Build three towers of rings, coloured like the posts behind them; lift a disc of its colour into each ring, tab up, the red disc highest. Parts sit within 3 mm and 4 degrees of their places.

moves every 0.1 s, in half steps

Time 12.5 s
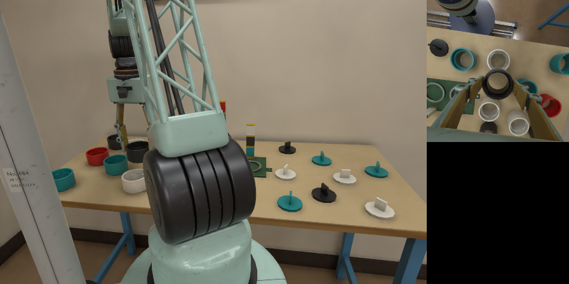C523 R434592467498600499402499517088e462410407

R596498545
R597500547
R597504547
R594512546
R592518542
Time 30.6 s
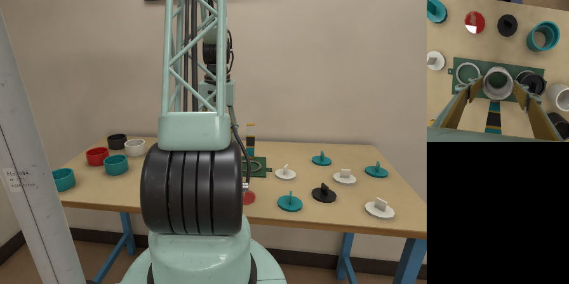C523 R502601481500600500402500518088e498415421

hold
hold
R500510500
R500522500
R500528500
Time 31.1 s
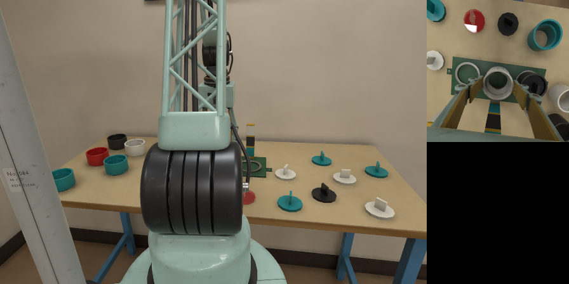C523 R502603481500600500402500518088e498416423

R500526500
R500522500
R500516500
R500512500
R500510500
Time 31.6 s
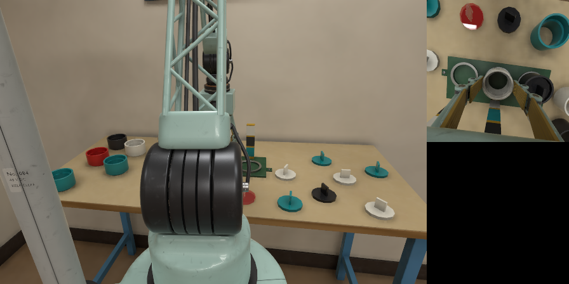C523 R502609481500600500402500518088e498419428

R500504500
hold
hold
hold
R500504500500500500510
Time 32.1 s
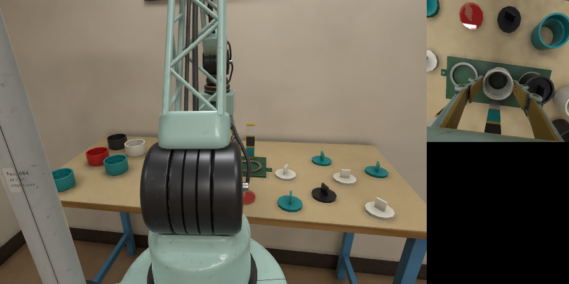C523 R502610481500600500402500518088e498420429

R500504500500500500505
hold
R500502500
R500484500
R500458500
